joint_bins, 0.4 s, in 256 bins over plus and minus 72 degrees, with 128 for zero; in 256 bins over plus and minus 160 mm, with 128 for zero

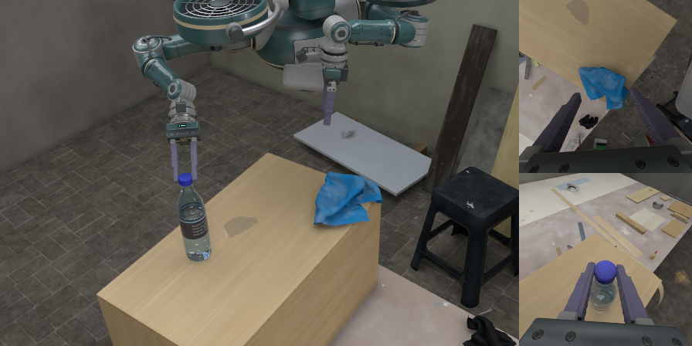R joints 107 106 -115 122 -140 42 53, 379 -441 636, 79 -21 -57, -26 -97 0, 33. L joints 94 11 -76 102 -86 94 -17, 285 -33 663, 4 -16 -99, -95 31 -9, 80. Torso joints 1051. Camera 1634 -569 1549, -78 20 -59, 30 95 -8

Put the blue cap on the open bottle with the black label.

128 128 127 128 126 127 129 3 128 128 128 128 128 128 128 255 128
